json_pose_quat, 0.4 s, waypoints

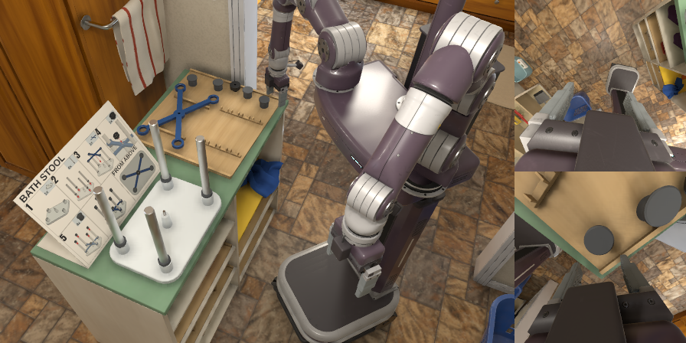R 45 -563 837, 0 -1 -100, 13 -99 1, 72. L 342 325 1223, 4 5 -100, 1 -100 -5, 94. Base. Camera 691 630 2051, -27 -57 -78, -91 42 1
{"right": {"position": [0.045, -0.563, 0.837], "rotation": [0.005, 0.998, 0.064, 0.001], "gripper": 0.072}, "left": {"position": [0.342, 0.325, 1.223], "rotation": [0.027, -0.999, -0.006, -0.021], "gripper": 0.094}, "base": [0.000, 0.000, 0.000]}

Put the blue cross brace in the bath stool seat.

{"right": {"position": [0.044, -0.564, 0.836]}, "left": {"position": [0.342, 0.324, 1.223]}, "base": [-0.001, -0.005, 0.033]}
